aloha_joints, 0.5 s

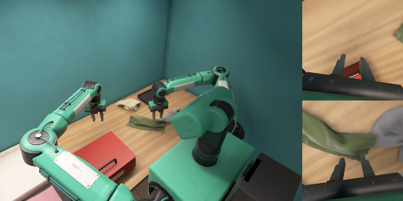R joints 108 54 -105 122 98 -84 90, 481 -237 90, 1 0 -100, -40 -92 0, 38. L joints 105 21 -100 80 105 -87 19, 658 68 138, 0 -1 -100, -62 -79 1, 35. Torso joints 550. Base. Camera -63 374 841, 56 -56 -61, -69 -72 3
[1.839, 0.358, -1.754, 1.390, 1.838, -1.527, 0.338, 0.32, 1.892, 0.949, -1.834, 2.135, 1.716, -1.473, 1.563, 0.34, 0.550, 0.000, 0.000, 0.000]

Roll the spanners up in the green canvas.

[1.804, 0.183, -1.739, 1.319, 1.827, -1.500, 0.262, 0.32, 1.889, 0.975, -1.848, 2.198, 1.699, -1.462, 1.961, 0.32, 0.550, 0.000, 0.000, 0.000]
